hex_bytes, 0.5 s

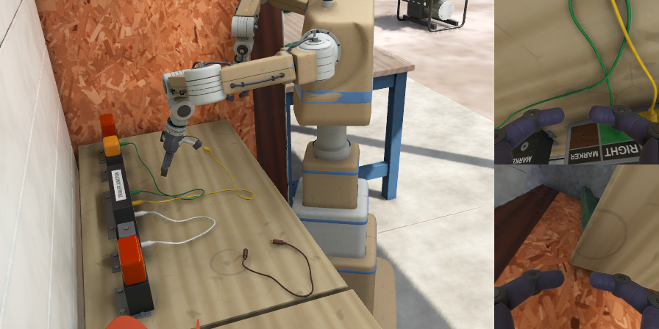R -88 713 1852, -19 95 24, -79 0 -61, 24, tips 0 -20 130, 0 20 130. L -301 753 1380, -33 94 9, -8 6 -99, 24, tips 0 21 130, 0 -20 130. Base. Camera 1631, -3 48 88, 100 6 0

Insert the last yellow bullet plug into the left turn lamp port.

7FE7FC802800800800CEF8008008008008008009D62767DC906828BB4CF7800800800800800800800800800
